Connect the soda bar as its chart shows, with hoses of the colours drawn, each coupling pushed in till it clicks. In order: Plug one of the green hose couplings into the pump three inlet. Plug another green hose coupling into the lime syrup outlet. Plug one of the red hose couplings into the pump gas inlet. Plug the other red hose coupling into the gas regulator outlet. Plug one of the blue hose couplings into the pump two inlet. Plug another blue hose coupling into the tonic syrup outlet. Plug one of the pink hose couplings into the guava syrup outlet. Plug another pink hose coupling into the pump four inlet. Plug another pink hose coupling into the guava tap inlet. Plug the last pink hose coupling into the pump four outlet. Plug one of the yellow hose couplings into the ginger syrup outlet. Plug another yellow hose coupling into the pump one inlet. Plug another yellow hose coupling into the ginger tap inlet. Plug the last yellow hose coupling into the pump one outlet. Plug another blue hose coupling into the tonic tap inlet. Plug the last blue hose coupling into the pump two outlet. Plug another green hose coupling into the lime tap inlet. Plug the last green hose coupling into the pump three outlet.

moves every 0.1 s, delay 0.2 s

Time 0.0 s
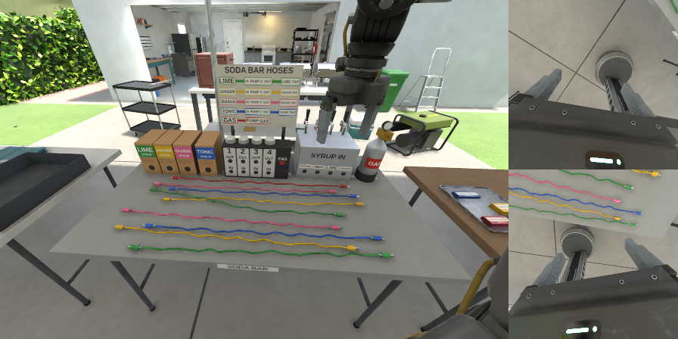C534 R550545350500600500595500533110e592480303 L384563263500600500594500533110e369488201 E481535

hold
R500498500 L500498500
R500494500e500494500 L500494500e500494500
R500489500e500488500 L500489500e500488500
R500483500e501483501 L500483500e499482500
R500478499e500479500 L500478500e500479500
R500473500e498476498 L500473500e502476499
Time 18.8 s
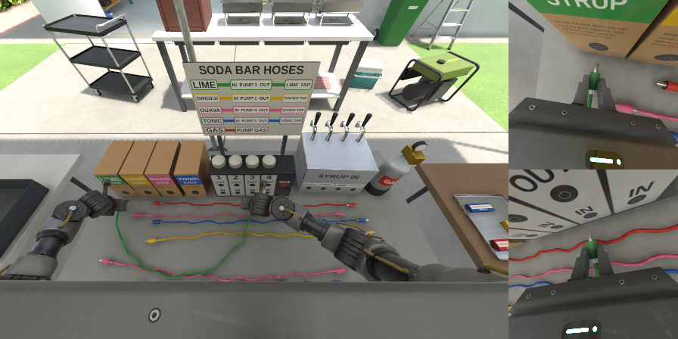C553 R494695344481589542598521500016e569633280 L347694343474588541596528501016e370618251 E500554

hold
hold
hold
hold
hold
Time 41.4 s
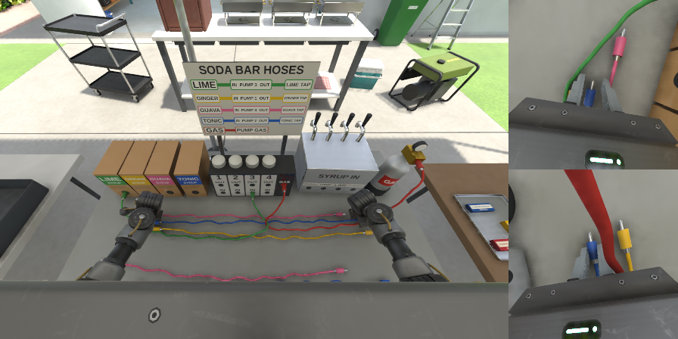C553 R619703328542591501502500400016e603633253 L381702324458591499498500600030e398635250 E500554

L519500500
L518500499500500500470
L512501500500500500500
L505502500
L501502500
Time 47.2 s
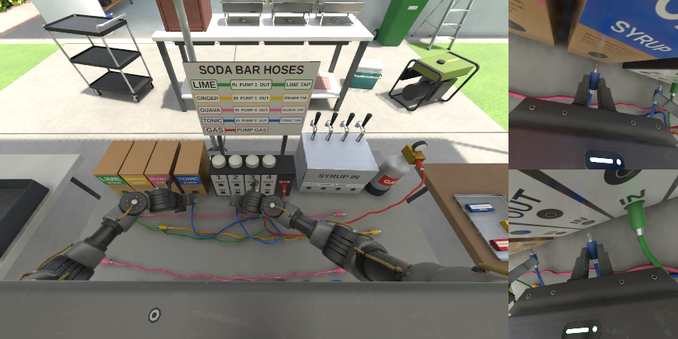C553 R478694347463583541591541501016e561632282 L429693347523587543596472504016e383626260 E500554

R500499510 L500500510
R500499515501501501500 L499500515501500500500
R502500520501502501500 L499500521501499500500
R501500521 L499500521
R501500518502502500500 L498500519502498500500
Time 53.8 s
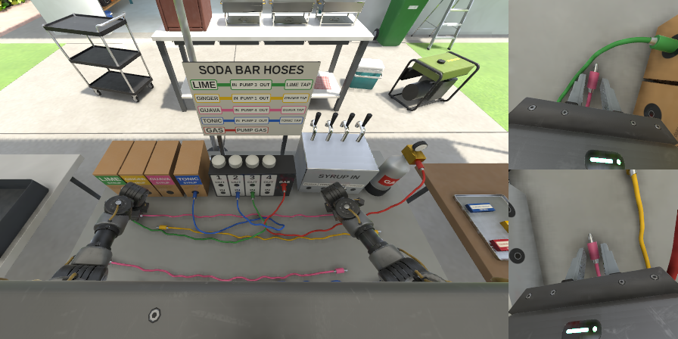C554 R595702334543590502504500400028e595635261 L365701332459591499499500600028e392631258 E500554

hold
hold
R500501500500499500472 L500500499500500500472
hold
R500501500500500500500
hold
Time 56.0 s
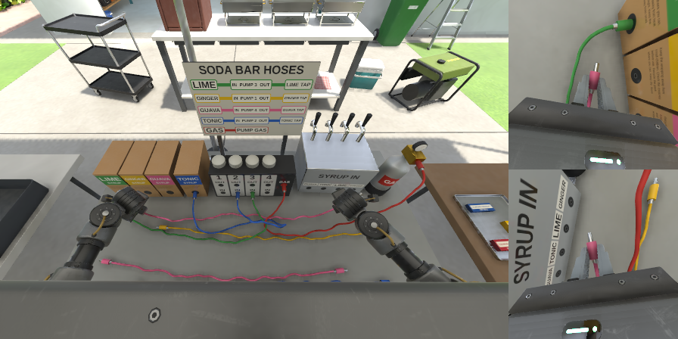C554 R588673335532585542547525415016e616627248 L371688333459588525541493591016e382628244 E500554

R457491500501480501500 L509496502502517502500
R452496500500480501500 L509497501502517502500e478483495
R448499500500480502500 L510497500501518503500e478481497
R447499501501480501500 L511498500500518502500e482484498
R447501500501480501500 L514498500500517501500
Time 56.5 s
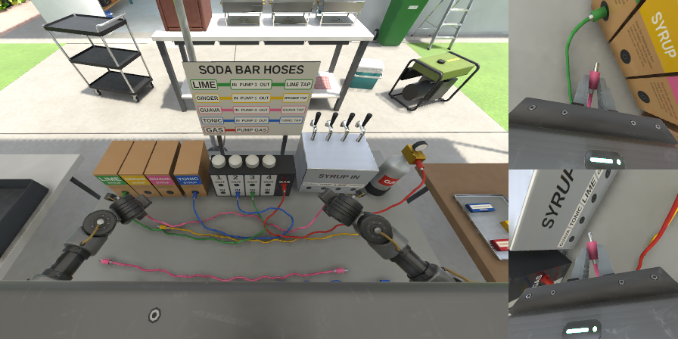C553 R570667335517583553571527435016e613628249 L376685333464585539565493576016e374622240 E500554

R447501500501480500500 L516498501499517501500
R446501499501479500500 L518498501498518501500
R446501499501480499500 L518499501498518500500
R445505499500480499500 L518499501498518499500
R446510500499481498500e472507522 L519499501497517498500
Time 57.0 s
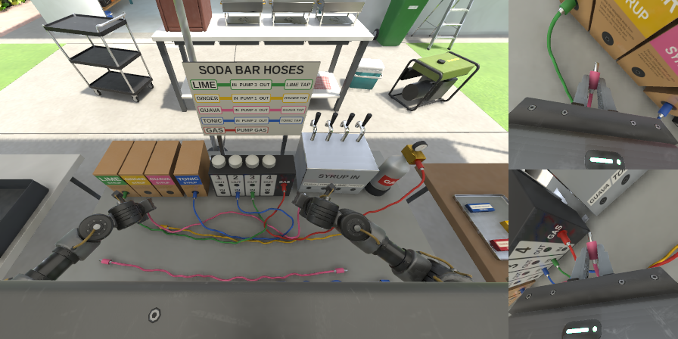C554 R540667335495582557590528468016e606629262 L384684333477585548587496549016e367615240 E500554

R451523499497483495500e469506523 L522501503496517497500
R461534501495486491500e466505523 L525503506494516497500
R472542504492491487500e457508517 L524509511493516497500
R482539511492495485500e456504519 L521513515494515497500
R490535516493497487500e464500520 L513516517496514498500
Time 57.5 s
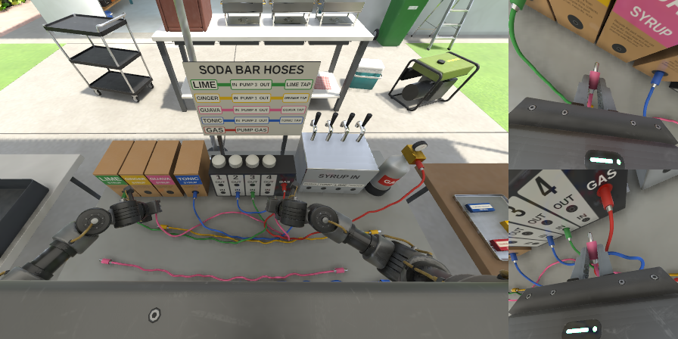C553 R516678335487586550598518495016e589632274 L395685335494588547598495521016e367615247 E500554

R495530520496496491500 L506515516498512499500
R499522518498497495500 L502513513499508499500
R501514513 L501509510
R501507506 L501504505
L500501501
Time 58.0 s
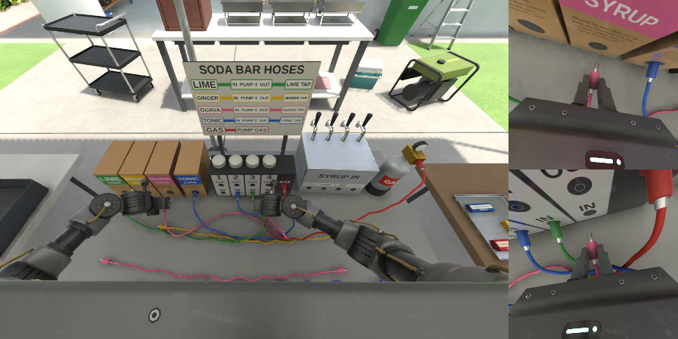C554 R512693342500591542600500500016e578631282 L400692342506591542600493502016e371617255 E500554

L500500500
hold
hold
R504500506499499500500 L497500505501501501500
R507500512498499500500 L495500510502501501500
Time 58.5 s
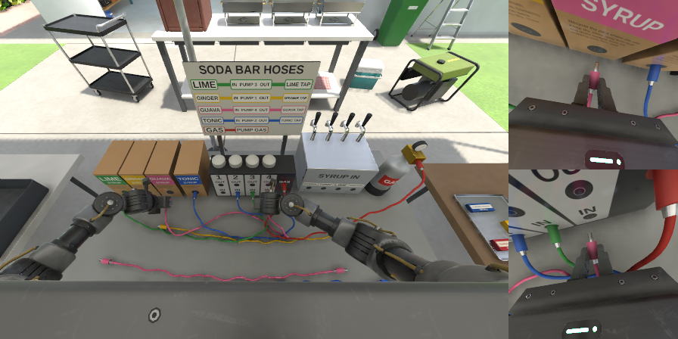C553 R512695344500591542600500500016e577631283 L400693344506591542600493501016e372618257 E500554

R506500513 L496500512
R502500512 L499500511
R501500511 L500500510
R500500511 L500500510
R500500515 L500499515
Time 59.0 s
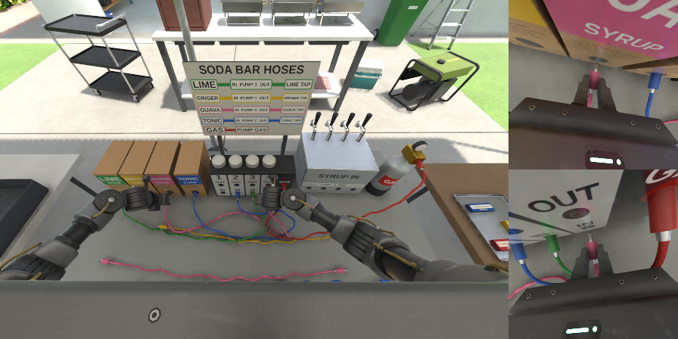C553 R513694349500592540600500501016e575630284 L399693348506590543600493500016e373618259 E500554

R500500519501501500500 L500500522501499499500
R501500520502501500500 L500500522
R501500517503501501500 L499499519
R500500517 L499500518503499500500
R501500516 L500500518
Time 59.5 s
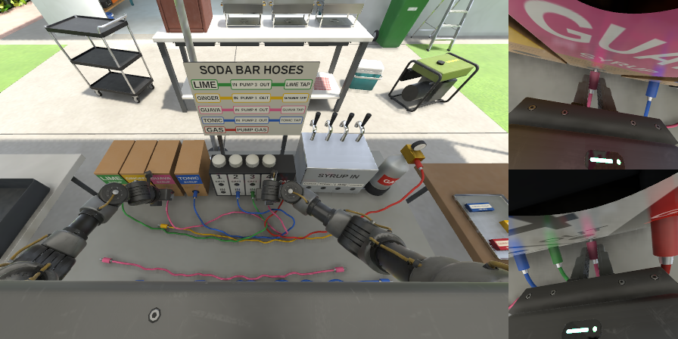C553 R513695356500592540600500501016e572629290 L399694355506591542600493500016e375618268 E500554

hold
hold
R501500507501501500500 L500500509
R500500503 L500500504503500500500
R500500500501500500500 L499500500502500500500
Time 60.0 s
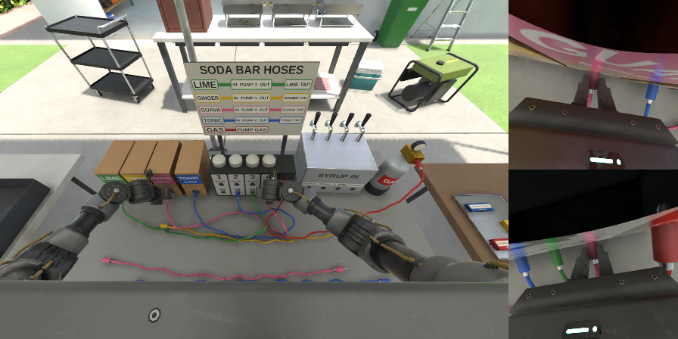C553 R514695357499592540600500501016e572629290 L399694355506591542600493500016e376618268 E500554

R500500498500500500500 L499500498501500500500
hold
R501500499500500500512 L500500499501500500512
R500500499
hold
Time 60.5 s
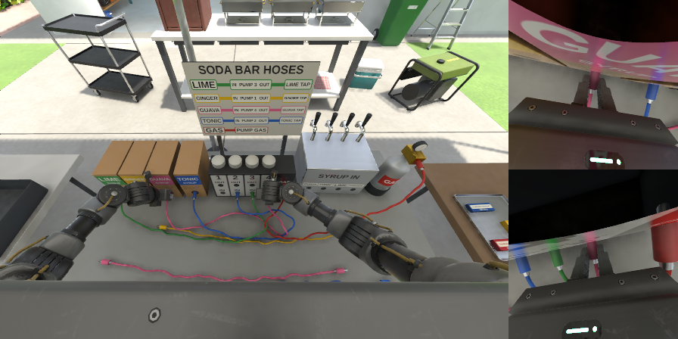C554 R513695354499592540600500501016e573629287 L398694353506590543600493500016e374618263 E500554

hold
hold
R501500500 L500500501
hold
hold
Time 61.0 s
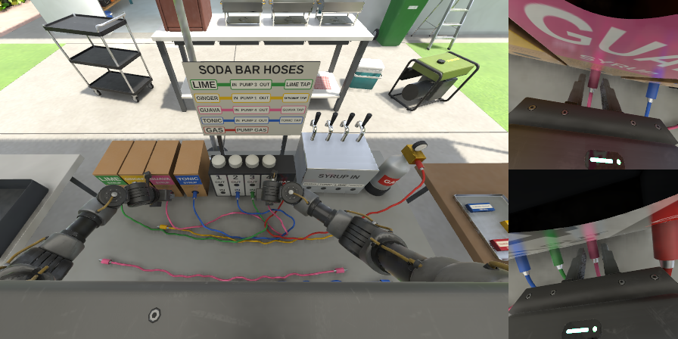C553 R513695354499592540600500501028e573629287 L398694353506590543600493500028e374618263 E500554

hold
R500490491 L500492491
R500480480501501501500 L499484482
R502470471503504505500 L495477472502498502500
R504466468506506509500 L493476466503496503500
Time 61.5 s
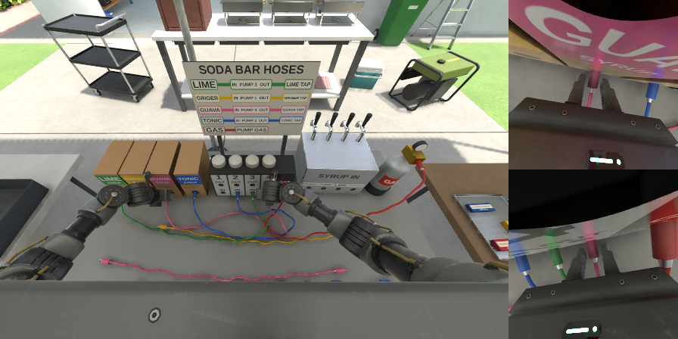C554 R513693353499592540600500501028e574629286 L398693351506590543600493500028e374618262 E500554

R507466472508506513500e537503476 L487479462505496504500
R510469478509505515500 L482485463506497505500e475479459
R515470481507508514500 L478493467504493504500
R520472480504511512500 L478498472502488502500
R525478477501515510500 L478501475501484501500
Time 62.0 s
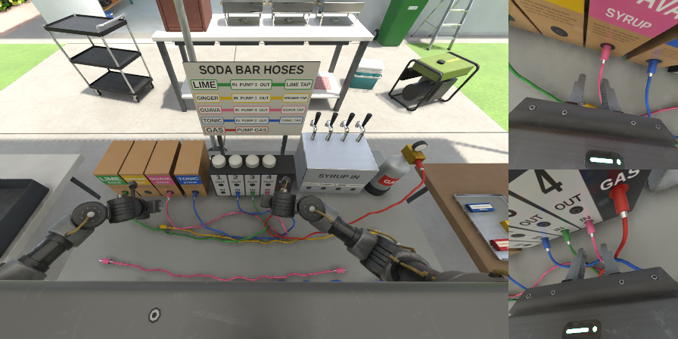C553 R516677340488586550598517494028e589632274 L393682335499587549600499505028e363611245 E500554

R529487474498517508500 L480501477501484500500
R531494472496518506500 L482501479501484500500
R532499472495518505500 L483501481501484499500
R531501474495518504500 L484501482500484499500
R530503474495518503500 L484501482500484499500
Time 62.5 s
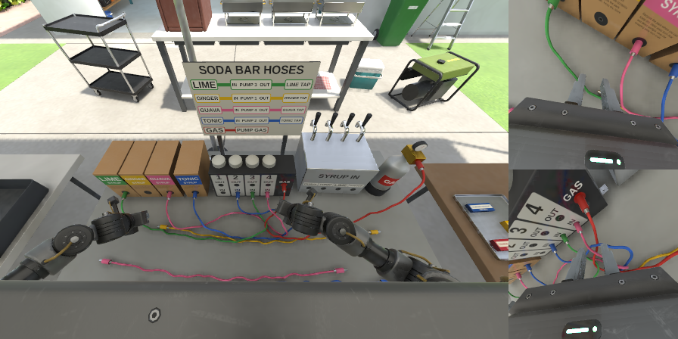C553 R531668326488584553588534466028e604632257 L382682321483586549595500533028e359606231 E500554

R529505475494518502500 L485501483501484499500
R529507475493518502500 L485501483501484499500
R527509474493518501500 L485500483500484499500
R527509475494517500500 L485500482500484498500e501498490
R527511477494517499500 L485501482500484498500e501498490
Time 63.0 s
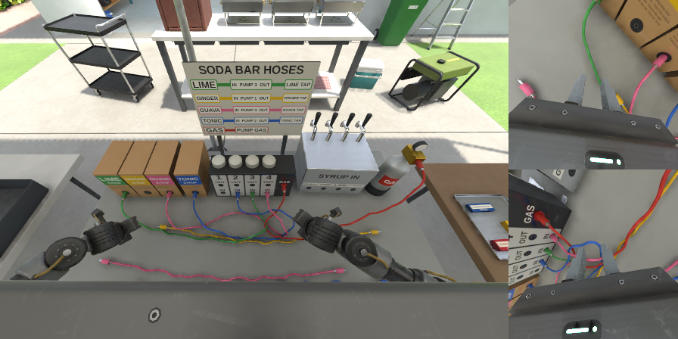C554 R546670312500589546570533437028e612629245 L374683312472586543581497558028e359606223 E500554

R527513477493518499500 L485501483500484499500
R526512477493518498500 L485502483500484499500
R526512476493518497500 L484501482500484499500
R526512476494517496500 L485501482499484499500
R527513476494517496500 L486501483498484498500
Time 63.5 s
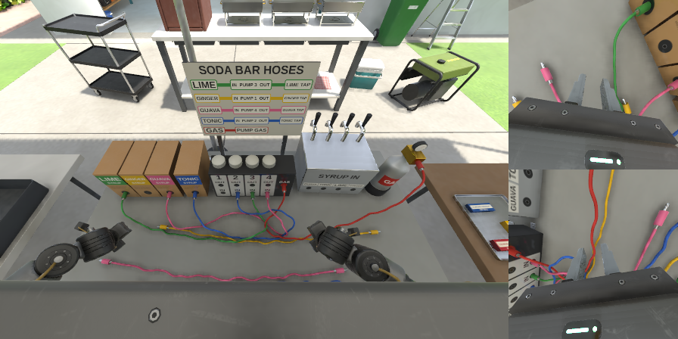C554 R558676301513593534550524417028e615628238 L367683304464587535563495577028e360606219 E500554

R526513477493517495500 L486502484497484498500e515517495
R524512478493516493500 L485504483497485498500
R522512478493515492500 L485507482496485498500
R523513478493515492500 L485509480496485498500
R521515478494514493500 L487510481497486498500
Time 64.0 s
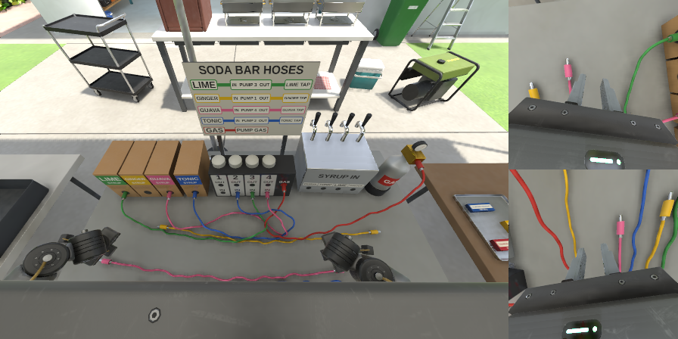C553 R571682289528594517524511403028e617626232 L359684295459589522540495592028e367612215 E500554

R519515480495512495500 L488510482497488499500
R515512483497509497500 L491509486498491500500
R511509488499506499500 L494507490499495500500
R506504494500503499500 L496504495499498500500
hold
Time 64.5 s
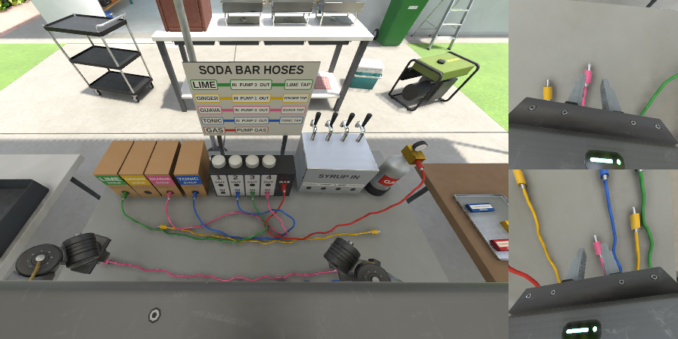C553 R582690278540592500501500400028e617625227 L352689285459591508517500599028e374618213 E500554

hold
hold
hold
R495505501500494499500 L502510499500499499500
R491511502500489499500 L502520499500498499500
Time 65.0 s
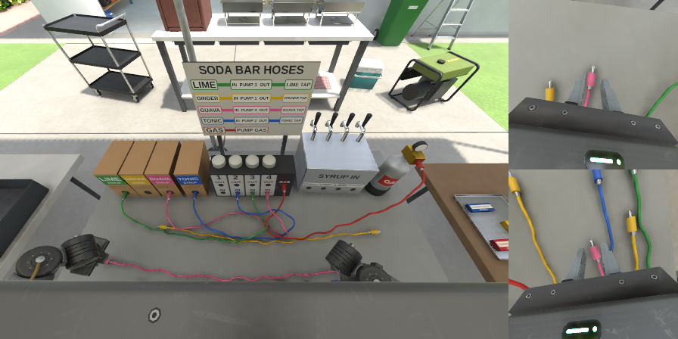C554 R583690277541591499499500400028e618625226 L352690284459591506516500599028e374618214 E500554

R493515502500491499500 L501524500500498499500
R498516501 L500521500e490493504
R500518500500499500500 L500517500
R500519499 L500513499
R500517499 L500508500
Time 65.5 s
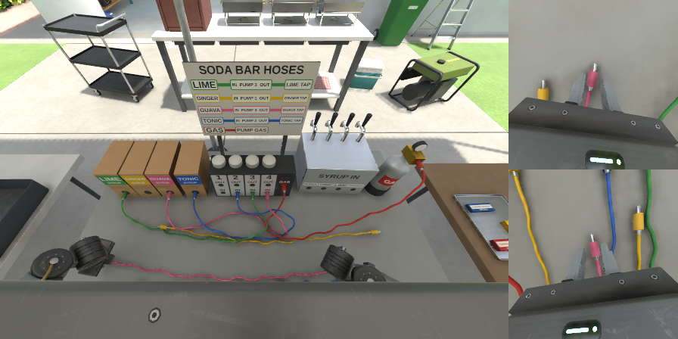C554 R581696278542591504510500400028e618625231 L352698284460591505514500599028e372616215 E500554

R500512500 L501504500
R500506501
hold
L500500500
R500501500500500500472 L500500500500500500472
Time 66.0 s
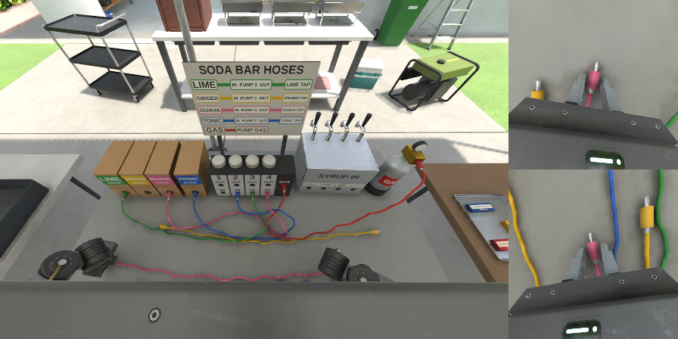C553 R581703278542591504510500401028e617626233 L352702284460591506514500599028e370615216 E500554

hold
hold
hold
hold
hold
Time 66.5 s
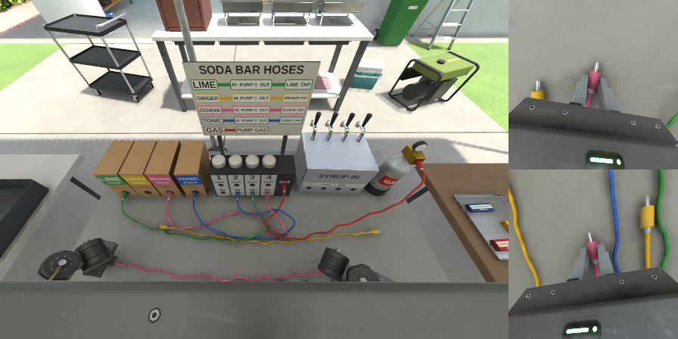C553 R581703278542590504510500401016e617626233 L352702284460591506514500599017e370615216 E500554

hold
hold
R498492500 L502486500
R496483500500499501500 L505473500501502500500
R494476500501496502500 L506463500501508501500
R494474499502493503500 L507462500502514503500e490484485
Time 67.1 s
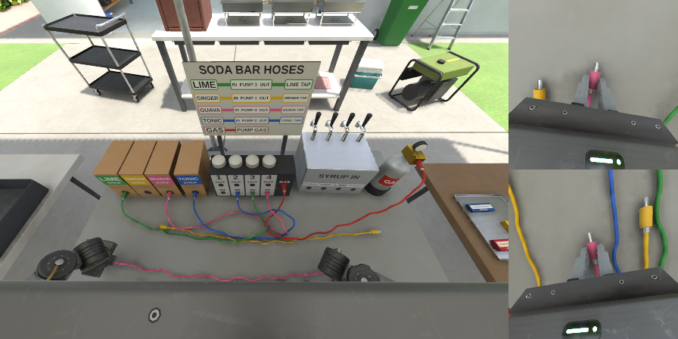C554 R580700278542591504510500401016e617626232 L353699284460591506514499599016e371616215 E500554

R495476501503491504500 L508467501502518503500
R495481503503489504500 L510474503501519503500
R495485505503489505500 L512479505501519503500
R496487507503489505500 L516481507501520503500
R496490508503489505500 L524480510501520501500e485480500
